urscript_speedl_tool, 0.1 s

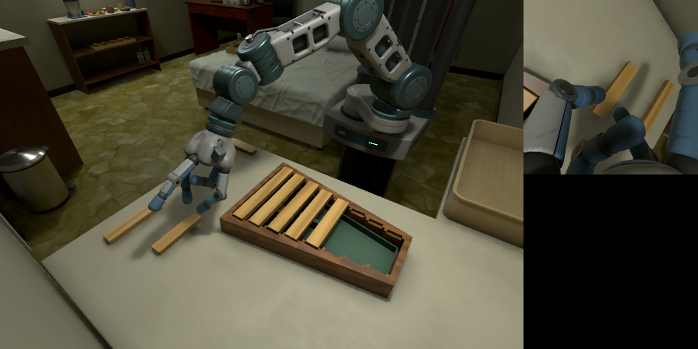R -151 423 434, -37 84 -41, -80 -6 60, 21, tips 0 -22 157, 107 0 151, 0 18 158, 23 0 98. Base. Camera 507, -1 63 78, 100 1 0

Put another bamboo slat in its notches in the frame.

speedl(in_tool([0.077, 0.199, 0.087, 0.00, 0.00, 0.00]), a=5)
rq_move(221)
set_thumb([0.000, 0.000, 0.000])
set_index([0.000, 0.000, 0.000])
set_middle([0.000, 0.000, 0.000])
set_ring([0.000, 0.000, 0.000])
set_base([0.000, 0.000, 0.00])
